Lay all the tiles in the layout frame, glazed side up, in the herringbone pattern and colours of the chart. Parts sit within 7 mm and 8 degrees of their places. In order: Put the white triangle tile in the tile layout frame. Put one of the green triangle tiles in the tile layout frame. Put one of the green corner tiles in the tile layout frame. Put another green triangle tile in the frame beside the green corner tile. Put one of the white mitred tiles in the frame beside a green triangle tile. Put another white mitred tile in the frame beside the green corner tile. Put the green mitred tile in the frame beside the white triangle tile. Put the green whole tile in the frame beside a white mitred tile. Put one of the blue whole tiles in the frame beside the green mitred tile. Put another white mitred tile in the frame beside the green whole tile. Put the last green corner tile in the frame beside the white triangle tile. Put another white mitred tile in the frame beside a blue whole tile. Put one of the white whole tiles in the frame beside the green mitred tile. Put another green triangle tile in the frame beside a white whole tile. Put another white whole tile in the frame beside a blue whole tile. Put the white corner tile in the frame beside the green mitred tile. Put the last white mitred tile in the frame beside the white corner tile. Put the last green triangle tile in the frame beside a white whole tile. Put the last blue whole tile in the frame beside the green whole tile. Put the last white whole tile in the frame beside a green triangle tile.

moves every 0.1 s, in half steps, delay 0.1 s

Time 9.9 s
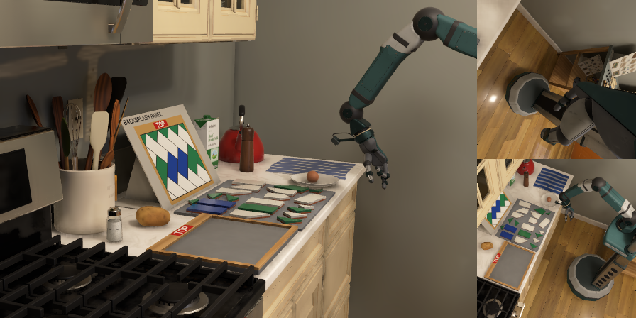C512 R612617746500573432580541544027t516517625i515575625m506544574e640496739

B505500501
B516500502
B529500504
B541500506
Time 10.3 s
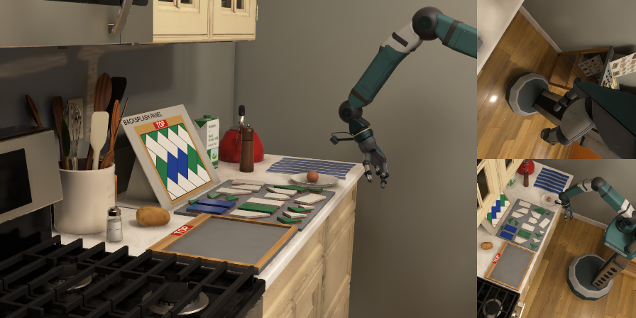C512 R611617747500573432580541544027t516517625i515575625m506544574e637496740

B551500508
B559501510
B563501511
B564501509
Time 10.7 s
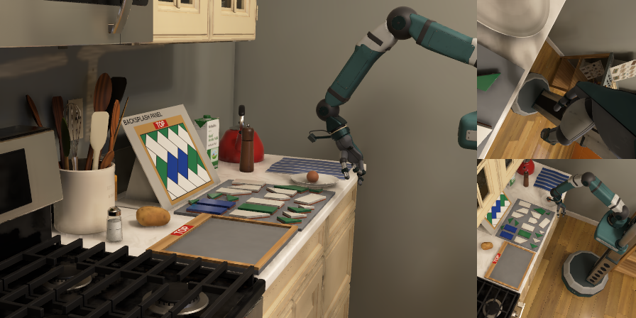C512 R592617756502573432579541546027t516517625i515575625m506544574e619496749

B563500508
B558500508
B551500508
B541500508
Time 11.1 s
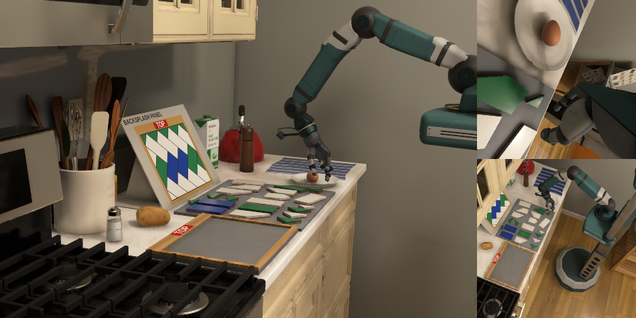C512 R568617767503573432578541548027t516517625i515575625m506544574e596496761

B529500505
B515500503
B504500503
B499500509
